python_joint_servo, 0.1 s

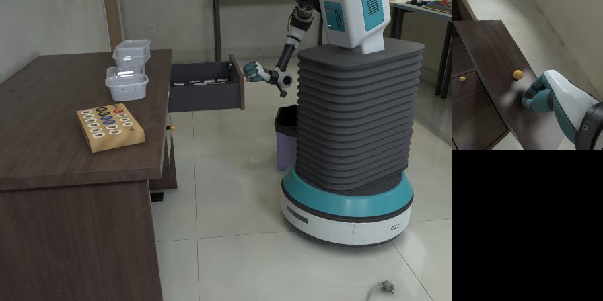R joints -42 49 97 -123 -77 139, 292 -399 624, 88 -43 -21, 38 37 85, 0, tips 15 41 124, 17 52 126, 6 44 68, -10 42 61, -21 40 55. Torso joints 108. Base. Camera 1290 1174 1141, -45 -78 -42, -86 51 -3
arm.servo_j([-0.730, 0.852, 1.690, -2.151, -1.341, 2.427])
arm.gripper.move(0.000)
arm.move_thumb(0.015, 0.041, 0.124)
arm.move_index(0.017, 0.052, 0.126)
arm.move_middle(0.006, 0.044, 0.068)
arm.move_ring(-0.010, 0.042, 0.061)
arm.move_little(-0.021, 0.040, 0.055)
torso.move(0.108)
base.move(0.000, 0.000, 0.000)

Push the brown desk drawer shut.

arm.servo_j([-0.691, 0.871, 1.672, -2.128, -1.315, 2.434])
arm.move_thumb(0.015, 0.044, 0.123)
arm.move_index(0.018, 0.048, 0.124)
arm.move_middle(0.006, 0.044, 0.069)
arm.move_ring(-0.010, 0.042, 0.060)
